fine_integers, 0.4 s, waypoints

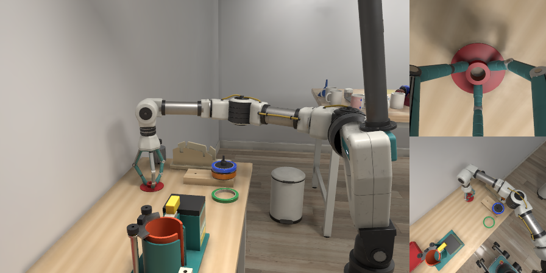R 771 -209 15, 0 0 -100, -100 -1 0, 33, tips 0 -22 198, 20 12 198, -20 12 198. Base. Camera 285 955 596, 22 -93 -30, -98 -22 -2
77150,-20909,1489,22361,-22037,18,3306,0,-2245,19798,1966,1179,19843,-1999,1218,19835,0,0,0

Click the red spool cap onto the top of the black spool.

76909,-20965,3239,22366,-22043,25,1791,0,779,18661,-1637,-1007,18142,1709,-1161,18032,10,-15,1
